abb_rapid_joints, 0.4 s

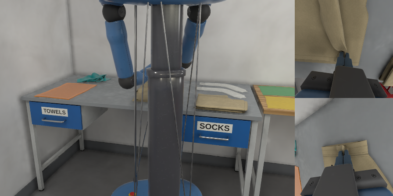R joints -1 31 58 16 -57 21, 732 -155 816, 52 24 -82, -30 -85 -44, 6. L joints -51 6 101 3 -103 27, 327 -108 815, 1 -8 -100, -42 -91 7, 6. Torso joints 670. Base. Camera -1302 287 1319, 94 -16 -30, -17 -99 0
T_ROB_R: MoveAbsJ [-0.8,31.0,57.8,16.0,-57.3,21.0], vmax, fine, tool0;
T_ROB_R: g_MoveTo 6.4;
T_ROB_L: MoveAbsJ [-51.2,6.4,101.0,2.6,-103.2,27.3], vmax, fine, tool0;
T_ROB_L: g_MoveTo 5.8;
Set_torso [670.5];
Set_base [0.0,0.0,0.0];

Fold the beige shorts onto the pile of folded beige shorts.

T_ROB_R: MoveAbsJ [-0.8,31.1,57.8,16.1,-57.3,20.9], vmax, fine, tool0;
T_ROB_R: g_MoveTo 7.7;
T_ROB_L: MoveAbsJ [-51.2,6.0,101.5,2.8,-103.2,27.1], vmax, fine, tool0;
T_ROB_L: g_MoveTo 7.0;
Set_base [0.0,0.1,0.0];
